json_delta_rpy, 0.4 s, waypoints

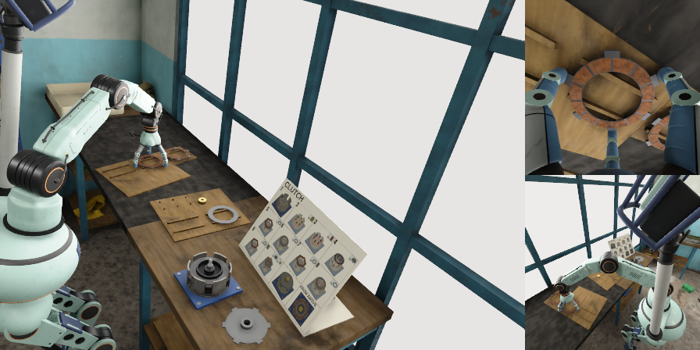R 470 402 20, 0 0 -100, 98 22 0, 139, tips 0 -77 147, 67 39 147, -67 39 147. Base. Camera -160 -1184 922, 56 68 -48, 81 -57 15

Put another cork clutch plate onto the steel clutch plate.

{"arm": {"position": {"x": 0.0, "y": 0.0, "z": -0.1}, "grip": 0.83, "thumb": {"thumb_x": 0.0, "thumb_y": 12.8, "thumb_z": 3.4}, "index": {"index_x": -15.9, "index_y": -9.2, "index_z": 4.0}, "middle": {"middle_x": 15.6, "middle_y": -8.5, "middle_z": 3.7}}, "base": {"forward": -0.1, "left": -0.2, "turn_left": 0.0}}
